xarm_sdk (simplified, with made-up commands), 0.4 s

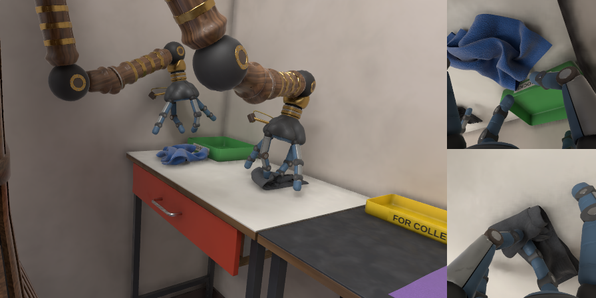R 651 -109 833, -28 2 -96, 96 -7 -28, 4, tips 0 -9 179, 115 0 177, -1 15 179, -116 0 177. L 596 304 907, 17 -17 -97, -18 96 -20, 47, tips 0 33 179, 146 0 158, 0 -33 179, -145 0 159. Base. Camera -58 -829 1096, 58 79 -19, 81 -58 8
right.set_servo_cartesian([650.8, -109.3, 833.2, -163.6, -0.1, 86.0])
right.set_gripper_position(17)
right.move_thumb(0.0, -8.8, 178.7)
right.move_index(115.3, 0.0, 177.0)
right.move_middle(-1.2, 14.8, 179.3)
right.move_ring(-115.7, 0.0, 177.4)
left.set_servo_cartesian([596.0, 303.8, 906.5, -168.4, 7.9, -168.0])
left.set_gripper_position(202)
left.move_thumb(0.0, 32.9, 178.8)
left.move_index(145.9, 0.0, 157.5)
left.move_middle(0.0, -33.2, 178.7)
left.move_ring(-144.9, 0.0, 158.7)
base.move(0.0, 0.0, 0.0)

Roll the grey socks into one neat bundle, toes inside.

right.set_servo_cartesian([645.9, -109.6, 833.2, -163.9, 0.0, 85.8])
right.set_gripper_position(130)
right.move_thumb(0.0, -33.2, 178.7)
right.move_index(135.9, 0.0, 165.6)
right.move_middle(-0.2, 31.1, 176.6)
right.move_ring(-137.3, 0.0, 164.6)
left.set_servo_cartesian([597.0, 303.8, 906.1, -168.4, 7.9, -168.0])
left.move_index(146.3, 0.0, 157.2)
left.move_middle(0.2, -32.9, 178.5)
left.move_ring(-146.2, 0.0, 157.8)
base.move(0.2, 0.1, 0.0)
